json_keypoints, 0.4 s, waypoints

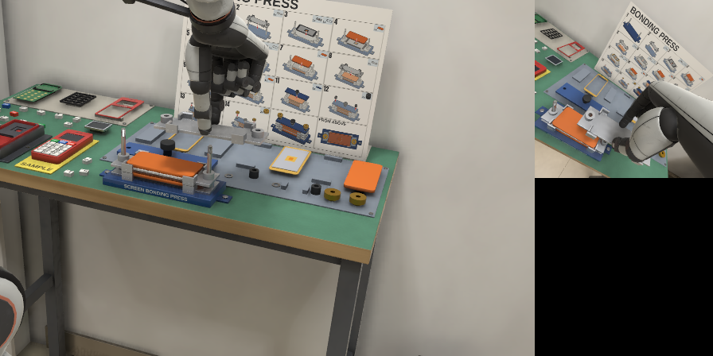R 553 -86 144, 0 1 -100, 100 4 0, 12, tips 21 43 177, 22 89 179, 9 64 89, -14 61 80, -31 59 72. Base. Camera -388 -464 523, 87 25 -43, 32 -94 9
{"arm": {"points": [553.4, -87.5, 263.6, 537.0, -86.6, 143.7, 569.1, -85.5, 143.6], "thumb": [20.6, 42.8, 177.4], "index": [21.6, 88.7, 178.7], "middle": [9.5, 63.8, 88.9], "ring": [-14.2, 61.5, 79.5], "little": [-31.0, 59.0, 72.2]}, "base": [0.0, 0.0, 0.000]}

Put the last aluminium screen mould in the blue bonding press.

{"arm": {"points": [552.9, -18.7, 257.1, 542.1, -14.8, 137.3, 562.0, -14.0, 137.2], "thumb": [23.9, 73.6, 167.2], "index": [26.0, 60.1, 168.5], "middle": [9.4, 63.3, 89.5], "ring": [-14.5, 61.2, 79.6], "little": [-30.1, 58.4, 73.0]}, "base": [-0.1, 0.2, 0.000]}
